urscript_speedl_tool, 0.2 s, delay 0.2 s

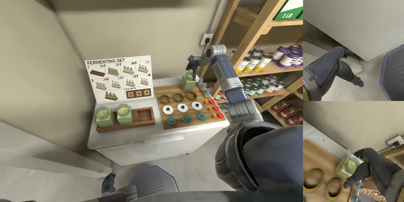R 274 465 608, -1 100 -1, -15 1 99, 96, tips 15 -12 123, 21 106 124, 4 106 126, -13 107 121, -28 101 104. L -265 962 0, 0 100 0, 24 0 -97, 96, tips 15 12 123, 21 -106 124, 4 -106 125, -13 -107 122, -28 -104 102. Base. Head -14 52. Camera 1483, 0 79 62, 100 0 0

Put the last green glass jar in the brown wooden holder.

speedl(in_tool([-0.014, 0.010, 0.000, 0.00, 0.00, 0.00]), a=5) # right
rq_move(0) # right
set_thumb([0.000, 0.000, 0.000]) # right
set_index([0.000, 0.000, 0.000]) # right
set_middle([0.000, 0.000, 0.000]) # right
set_ring([0.000, 0.000, 0.000]) # right
set_little([0.000, 0.000, 0.000]) # right
speedl(in_tool([0.000, 0.000, 0.000, 0.00, 0.00, 0.00]), a=5) # left
rq_move(0) # left
set_thumb([0.000, 0.000, 0.000]) # left
set_index([0.000, 0.000, 0.000]) # left
set_middle([0.000, 0.000, 0.000]) # left
set_ring([0.000, 0.000, 0.000]) # left
set_little([0.000, 0.000, 0.000]) # left
set_base([0.000, 0.000, 0.00])
set_head([0.00, 0.00])
